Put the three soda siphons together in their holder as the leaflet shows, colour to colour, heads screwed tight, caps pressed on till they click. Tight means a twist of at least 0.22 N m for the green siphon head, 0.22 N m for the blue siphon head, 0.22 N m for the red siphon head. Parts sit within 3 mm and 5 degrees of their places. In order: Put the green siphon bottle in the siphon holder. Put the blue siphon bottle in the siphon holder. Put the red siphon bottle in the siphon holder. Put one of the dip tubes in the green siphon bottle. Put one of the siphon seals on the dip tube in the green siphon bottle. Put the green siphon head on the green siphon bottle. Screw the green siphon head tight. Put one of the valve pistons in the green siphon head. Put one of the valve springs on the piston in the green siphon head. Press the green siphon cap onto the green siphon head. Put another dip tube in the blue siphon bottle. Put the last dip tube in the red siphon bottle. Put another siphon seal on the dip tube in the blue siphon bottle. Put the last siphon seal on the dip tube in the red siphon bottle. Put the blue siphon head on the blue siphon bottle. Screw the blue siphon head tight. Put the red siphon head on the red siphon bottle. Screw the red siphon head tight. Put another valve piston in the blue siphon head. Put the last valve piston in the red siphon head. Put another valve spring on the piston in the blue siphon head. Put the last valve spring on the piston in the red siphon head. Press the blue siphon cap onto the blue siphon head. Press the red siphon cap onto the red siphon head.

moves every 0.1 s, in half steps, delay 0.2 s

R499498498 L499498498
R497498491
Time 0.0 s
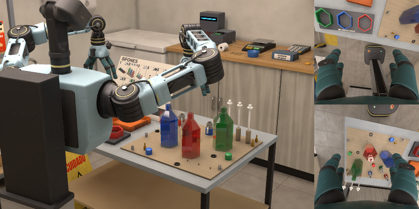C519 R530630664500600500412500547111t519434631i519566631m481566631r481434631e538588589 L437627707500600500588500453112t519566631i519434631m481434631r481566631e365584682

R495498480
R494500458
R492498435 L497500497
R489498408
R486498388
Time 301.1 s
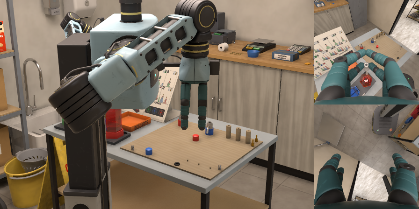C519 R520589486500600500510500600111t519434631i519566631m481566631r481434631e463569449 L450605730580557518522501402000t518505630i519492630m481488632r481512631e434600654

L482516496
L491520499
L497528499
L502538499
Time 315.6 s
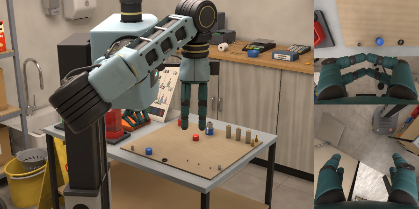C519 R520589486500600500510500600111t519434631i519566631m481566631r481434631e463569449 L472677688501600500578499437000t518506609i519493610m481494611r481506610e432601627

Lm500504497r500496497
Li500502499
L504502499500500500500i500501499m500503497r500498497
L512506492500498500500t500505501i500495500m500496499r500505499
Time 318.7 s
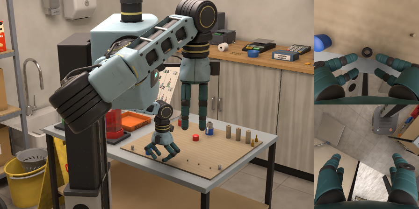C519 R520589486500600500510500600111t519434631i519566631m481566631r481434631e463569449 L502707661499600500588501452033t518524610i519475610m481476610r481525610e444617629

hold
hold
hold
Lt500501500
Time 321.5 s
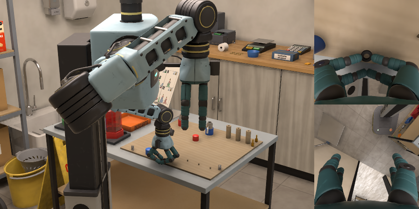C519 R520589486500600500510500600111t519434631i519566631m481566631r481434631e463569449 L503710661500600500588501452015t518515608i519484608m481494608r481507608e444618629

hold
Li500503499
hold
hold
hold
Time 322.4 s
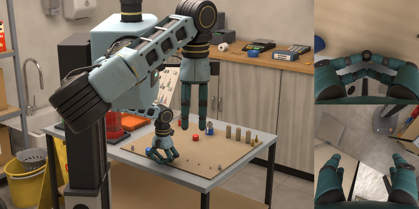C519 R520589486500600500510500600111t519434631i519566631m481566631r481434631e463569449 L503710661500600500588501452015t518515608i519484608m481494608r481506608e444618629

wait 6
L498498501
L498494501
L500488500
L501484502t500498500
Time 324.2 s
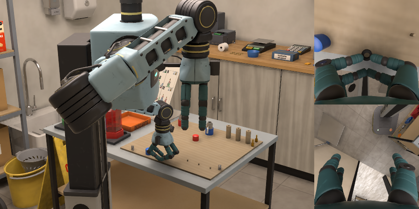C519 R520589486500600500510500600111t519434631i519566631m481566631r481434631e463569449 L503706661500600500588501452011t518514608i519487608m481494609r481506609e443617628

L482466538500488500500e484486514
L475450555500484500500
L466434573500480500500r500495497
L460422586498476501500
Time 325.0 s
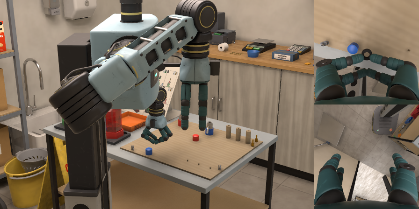C519 R520589486500600500510500600111t519434631i519566631m481566631r481434631e463569449 L494689679500600500595500468010t518513608i519487607m481495609r481506609e438611633

L442408584500472500500e507508508
L442408582500470500500
L439410581501470502500
L437412581501470502500
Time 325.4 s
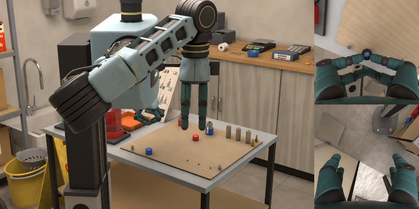C519 R520589486500600500510500600111t519434631i519566631m481566631r481434631e463569449 L487676691501600500598499482010t518513608i519487607m481494609r481506609e438611634

L432420583501470502500
L425426583501470502500
L416438582500468500500
L409448580500466500500
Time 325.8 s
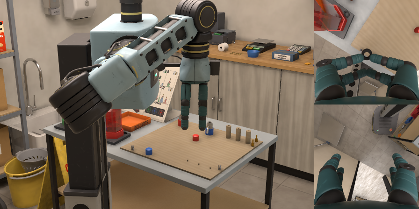C519 R520589486500600500510500600111t519434631i519566631m481566631r481434631e463569449 L475660707500600500600500501009t518513608i519487607m481494609r481506609e437609642

L402460577501466502500
L399468574501466502500t500499500
L393478569501468502500i500501500
L387488565503468501500t500497502i500503502m500501500r500498500e508492540
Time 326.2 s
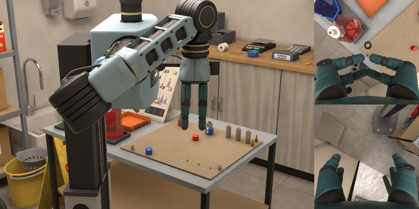C519 R520589486500600500510500600111t519434631i519566631m481566631r481434631e463569449 L460652720501600499598500520007t518512607i519489607m481494609r481506609e436605650

L382500556503468501500
L382510550501470502500t500496501i500503502
L387514541501472504500t500495500i500504501e512492540
L402514536501476504500t500495500i500504501m500502499e514492540
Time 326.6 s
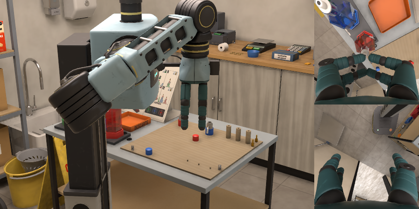C519 R520589486500600500510500600111t519434631i519566631m481566631r481434631e463569449 L444649730501600499593499536003t518510609i519491608m481494610r481507610e436603655

L436510522t500499499i500502499m500504498r500496498e511498526
Lt500499499i500502498m500505497r500495497
Li500503497
Lm500504497r500496497
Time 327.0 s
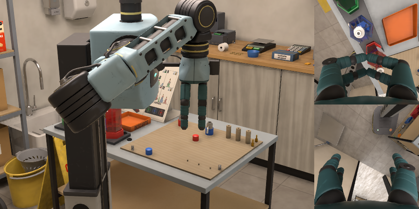C519 R520589486500600500510500600111t519434631i519566631m481566631r481434631e463569449 L428652736501600499587499549000t518506610i519493610m481494610r481506610e438602662

Li500502499
L504500501500502500500t500499499m500503498r500497498
L512500509500508500500t500505500i500495500m500496499r500504499
L525500517499520498500t500514501i500487501m500485500r500515500
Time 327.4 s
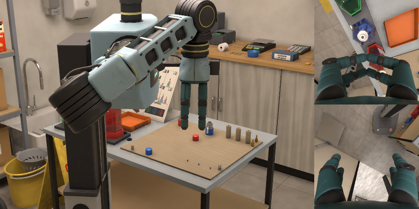C519 R520589486500600500510500600111t519434631i519566631m481566631r481434631e463569449 L426652737500600500587500549000t518506609i519494609m481494610r481506610e439602662

L544502529500534500500t500516501i500483501m500481500r500519500
L563506540498550501500t500513500i500486500m500484500r500516500
L580510548498564501500
L589514549497574499500
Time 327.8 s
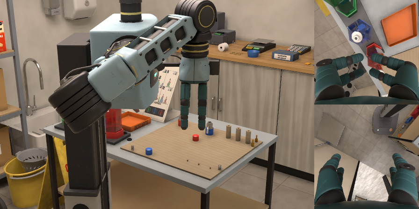C519 R520589486500600500510500600111t519434631i519566631m481566631r481434631e463569449 L431652740501600499593500538023t518520610i519481610m481480610r481520610e440601665

L592520540497580499500m500499500r500501500e538510542
L590526526496582499500m500501500r500499500e537516532
L587536508496582501500
L581542495494582502500
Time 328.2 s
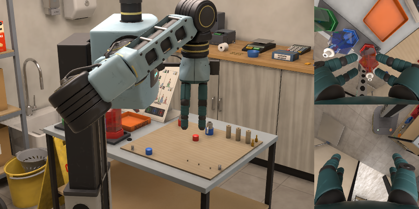C519 R520589486500600500510500600111t519434631i519566631m481566631r481434631e463569449 L445655747500600497600500497033t518525609i519476609m481475610r481525610e446602673

L575550484494582502500
L569556478494582502500
L560566471494580502500
L548574466494578502500
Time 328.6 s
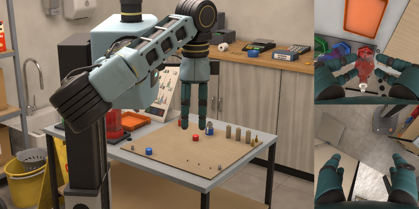C519 R520589486500600500510500600111t519434631i519566631m481566631r481434631e464569449 L458662746496600495587501451033t518525609i519476609m481475610r481525610e449605674

L534582463496570501500
L522586465496558501500
L510588469498542501500
L502584474498526501500
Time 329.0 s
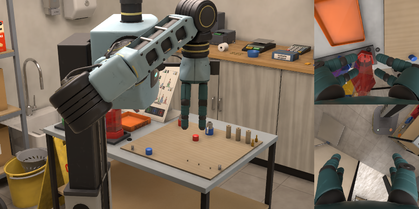C519 R520589486500600500510500600111t519434631i519566631m481566631r481434631e464569449 L466675741492600495558500418033t518525609i519476609m481476610r481525610e450608671

L496576482500514500500
L496562489
L495544493
L496528495
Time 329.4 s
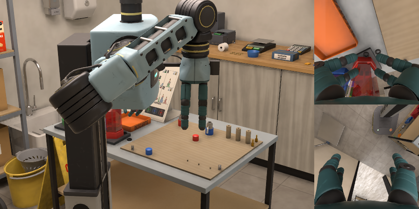C519 R520589486500600500510500600111t519434631i519566631m481566631r481434631e464569449 L466689737491599495544500410033t518525609i519476609m481476610r481525610e452612669

L497516497
hold
hold
L500502500
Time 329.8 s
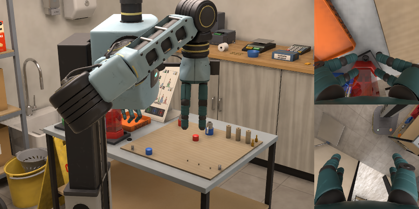C519 R520589486500600500510500600111t519434631i519566631m481566631r481434631e464569449 L465694736491599495544500410033t518525609i519476609m481476610r481525610e453613669

hold
hold
hold
hold
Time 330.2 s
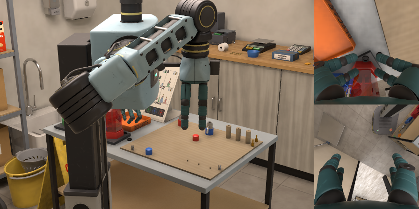C519 R520589486500600500510500600111t519434631i519566631m481566631r481434631e464569449 L465694736491599495544500410033t518525609i519476609m481476610r481525610e453613669

hold
hold
L501498497
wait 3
Lt500501501i500499501m500499501r500501501
Lt500507509i500493509m500493509r500507509
Lt500520518i500479519m500479518r500521518
Lt500532520i500466521m500466520r500534520
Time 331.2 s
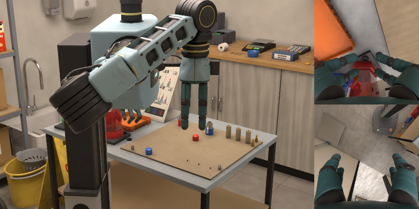C519 R520589486500600500510500600111t519434631i519566631m481566631r481434631e464569449 L465694736491599495544500410034t518525610i519475610m481475610r481525610e453613669

Lt500531513i500470514m500470514r500530514
Li500476505m500476505r500524505
Lt500510500i500488500m500488500
hold
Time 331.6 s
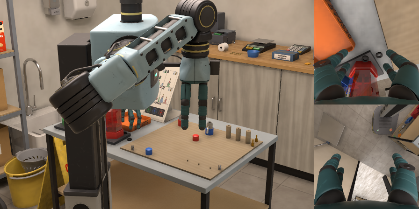C519 R520589486500600500510500600111t519434631i519566631m481566631r481434631e464569449 L465694736491599495544500410101t518560632i519443632m481443632r481557631e453613669

hold
L504502488
L510504475
L516508456
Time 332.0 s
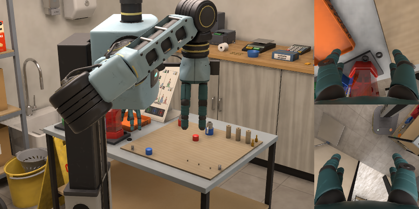C519 R520589486500600500510500600111t519434631i519566631m481566631r481434631e464569449 L465694736491599495544500410112t518566631i519434631m481434631r481567631e453613669

L521512444501498497500
L522516437
L521518440
L516520454
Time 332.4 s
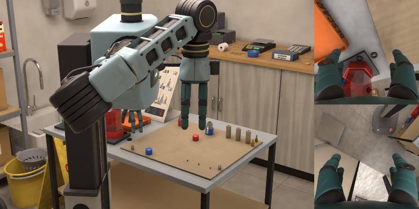C519 R520589486500600500510500600111t519434631i519566631m481566631r481434631e464569449 L468695729491600496544500410112t518566631i519434631m481434631r481567631e450615662

L508526470
L501526485
L500524494
L499518498
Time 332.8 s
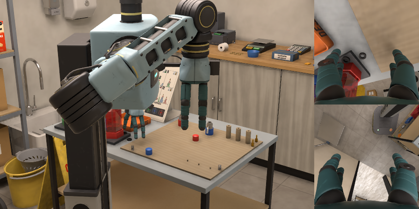C519 R520589486500600500510500600111t519434631i519566631m481566631r481434631e464569449 L470698722492600496545500411112t518566631i519434631m481434631r481567631e449617658

L500512500
L502506499
L504504499
L508502499
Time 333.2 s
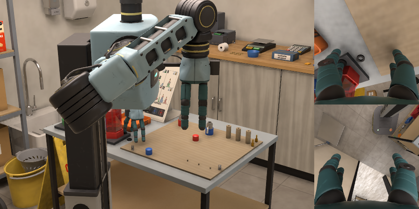C519 R520589486500600500510500600111t519434631i519566631m481566631r481434631e464569449 L470702721492600496545500411112t518566631i519434631m481434631r481567631e450618657

L512502498
L514500497
L516500497
L516500497m500501501
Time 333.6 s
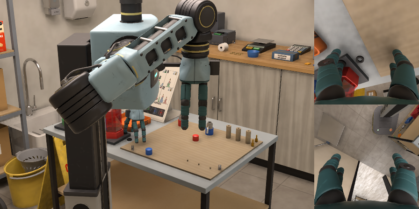C519 R520589486500600500510500600111t519434631i519566631m481566631r481434631e464569449 L471702721492600496545500411112t518566631i519434631m481433631r481567631e450618657

L516500497
L514500497
L512500498
hold
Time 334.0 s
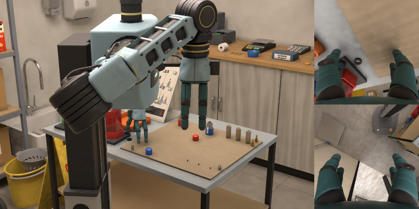C519 R520589486500600500510500600111t519434631i519566631m481566631r481434631e464569449 L474702720492600496545500411112t518566631i519434631m481433631r481567631e451618657

hold
hold
L502500499
L504500499
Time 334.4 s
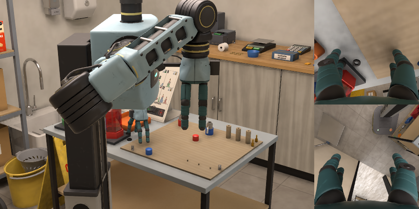C519 R520589486500600500510500600111t519434631i519566631m481566631r481434631e464569449 L475702720492600496545500411112t518566631i519434631m481433631r481567631e451619657

Lm500502500
L504500501m500501500
Lm500501500
hold
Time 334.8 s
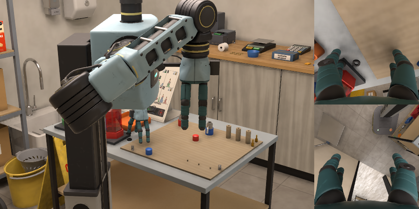C519 R520589486500600500510500600111t519434631i519566631m481566631r481434631e464569449 L475702720492600496545500411112t518566631i519434631m481434631r481567631e451619657

L502496499
L502492499
L500484500
L500480500
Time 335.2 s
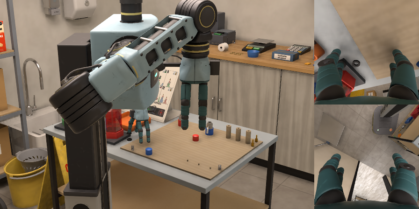C519 R520589486500600500510500600111t519434631i519566631m481566631r481434631e464569449 L476702720492600496545500411112t518566631i519434631m481434631r481567631e451619657

L500482500
L500488500
hold
hold
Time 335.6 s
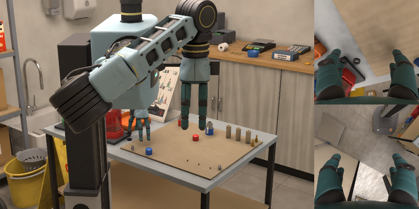C519 R520589486500600500510500600111t519434631i519566631m481566631r481434631e464569449 L476699720492600496545500411112t518566631i519434631m481434631r481567631e450618657

hold
L500500500500502500500t500494500i500506500m500506500r500493500
L499500503t500488500i500512500m500512500r500487500
L498500505500504500500t500489500i500512500m500512500
L494500508500504500500t500489500i500511500m500511500r500489500
